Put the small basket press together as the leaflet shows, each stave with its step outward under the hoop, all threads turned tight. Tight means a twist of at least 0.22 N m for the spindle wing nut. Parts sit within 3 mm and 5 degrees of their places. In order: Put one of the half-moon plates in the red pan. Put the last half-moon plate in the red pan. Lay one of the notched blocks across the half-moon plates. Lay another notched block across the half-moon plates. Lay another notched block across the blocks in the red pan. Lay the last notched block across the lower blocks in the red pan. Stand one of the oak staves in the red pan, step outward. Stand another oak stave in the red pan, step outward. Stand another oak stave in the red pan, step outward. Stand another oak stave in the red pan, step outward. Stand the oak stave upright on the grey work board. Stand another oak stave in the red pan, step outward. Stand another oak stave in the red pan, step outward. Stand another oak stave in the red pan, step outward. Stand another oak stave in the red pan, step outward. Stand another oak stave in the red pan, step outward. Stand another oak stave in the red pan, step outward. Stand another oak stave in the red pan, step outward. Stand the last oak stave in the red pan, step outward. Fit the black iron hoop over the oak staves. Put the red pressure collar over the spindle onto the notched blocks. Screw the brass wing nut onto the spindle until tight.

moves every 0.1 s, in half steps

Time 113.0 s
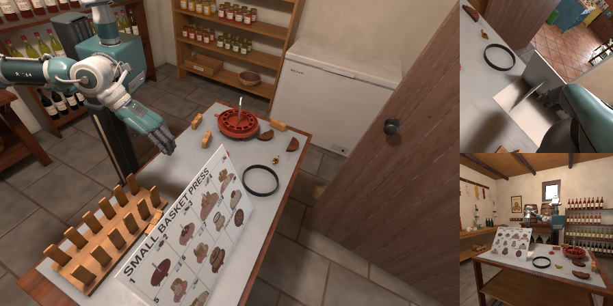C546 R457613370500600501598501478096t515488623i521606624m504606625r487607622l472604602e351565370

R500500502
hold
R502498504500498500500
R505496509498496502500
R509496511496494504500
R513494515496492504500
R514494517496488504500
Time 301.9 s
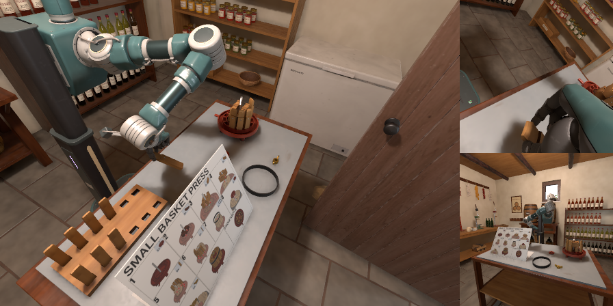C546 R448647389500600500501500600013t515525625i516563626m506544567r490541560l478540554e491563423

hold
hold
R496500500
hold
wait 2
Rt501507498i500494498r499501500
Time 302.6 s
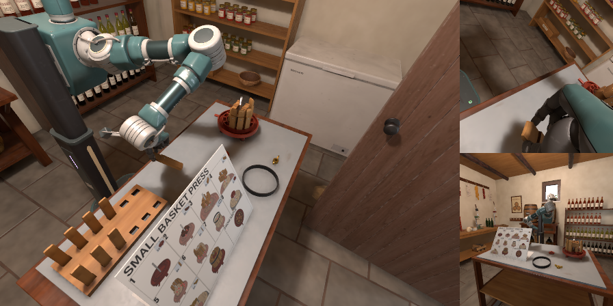C546 R448647389500600500501500600013t515525625i516563626m506544567r490541560l478540554e491564423

Rt501506499i500495499m500500501
Rr500500501l500500501
Rt501505499i501495499m500500502r500500502
Ri501495499m500500502r500499502l501499502
Rt500504499m500500503r500500502
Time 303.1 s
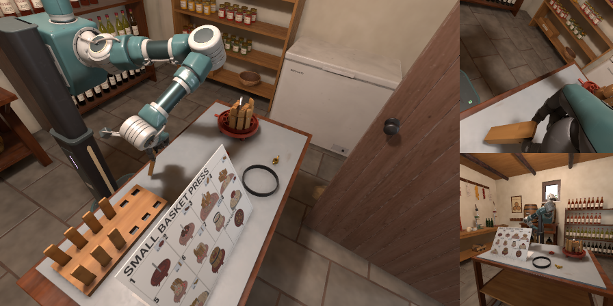C546 R448647389500600500501500600013t516525625i515564626m506544569r490541561l478540555e491564423

hold
Rr500500501l500500501
Ri500496499m500500501r500500501
Rl500500501
Rm500500501r500500501
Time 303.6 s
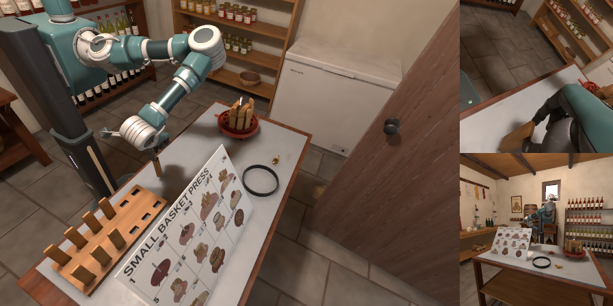C546 R448647389500600500501500600013t515525625i515564626m506544571r490541563l479539557e491564423

hold
Rt500506499i501494498
Rt500510498i501490497r500500499
Rt501515497i502485496m500500497r500500497l500501498
Rt501516496l501501498
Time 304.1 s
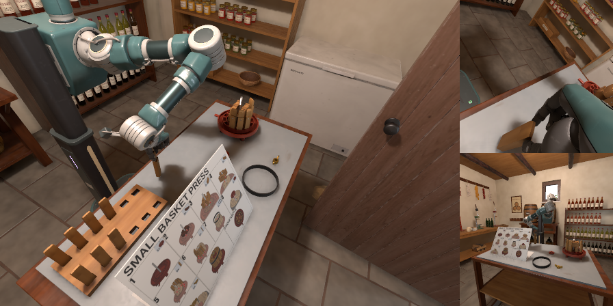C546 R448647389500600500501500600012t515526625i515563626m506544570r490541562l478540556e491564423

Ri502485495m500500497r500500497l501501498
Rt501511498i502489497m500500497r500500497l501501498
Rt501507499i501492498m500500497l500500498
R498500500t500500501i500501500m500500497r500501498l500500498
Rt500501500i500499500m500501498l500500498
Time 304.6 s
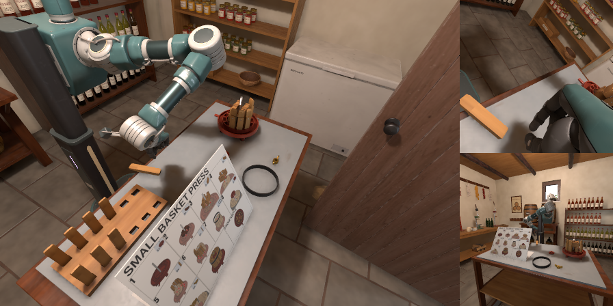C546 R448647389500600500501500600000t515535623i517553623m506544566r490541558l479541553e491564423

Rt499500501i499501502m500500508r500499508l500499506
Rt499502501i499502502
Rt500502501i500500502l500499506
Rt500504500i500496500
Rt500499500i500499500
